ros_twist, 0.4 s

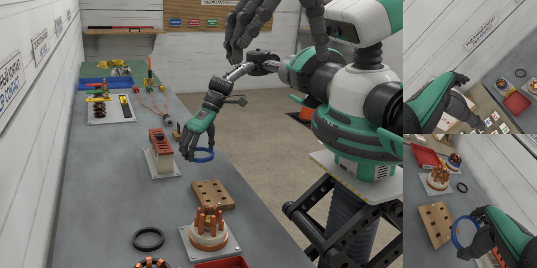R 414 -217 127, 1 0 -100, 85 52 0, 85, tips 15 -2 124, 21 98 125, 4 98 125, -13 93 122, -28 94 107. L 481 316 526, -1 -1 -100, -98 17 0, 96, tips 15 12 123, 21 -106 124, 4 -106 125, -13 -107 122, -28 -104 102. Base. Camera 700 700 591, -28 -88 -39, -96 29 2

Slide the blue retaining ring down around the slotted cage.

right_twist: {linear: {x: 0.055, y: 0.275, z: -0.001}, angular: {x: 0.00, y: 0.00, z: 0.00}}
right_gripper: {position: 0.070}
right_thumb: {thumb_x: 0.000, thumb_y: 0.000, thumb_z: 0.000}
right_index: {index_x: 0.000, index_y: 0.000, index_z: 0.000}
right_middle: {middle_x: 0.000, middle_y: 0.000, middle_z: 0.000}
right_ring: {ring_x: 0.000, ring_y: 0.000, ring_z: 0.000}
right_little: {little_x: 0.000, little_y: 0.000, little_z: 0.000}
left_twist: {linear: {x: 0.000, y: 0.000, z: 0.000}, angular: {x: 0.00, y: 0.00, z: 0.00}}
left_gripper: {position: 0.096}
left_thumb: {thumb_x: 0.000, thumb_y: 0.000, thumb_z: 0.000}
left_index: {index_x: 0.000, index_y: 0.000, index_z: 0.000}
left_middle: {middle_x: 0.000, middle_y: 0.000, middle_z: 0.000}
left_ring: {ring_x: 0.000, ring_y: 0.000, ring_z: 0.000}
left_little: {little_x: 0.000, little_y: 0.000, little_z: 0.000}
cmd_vel: {linear: {x: 0.000, y: 0.000}, angular: {z: 0.000}}
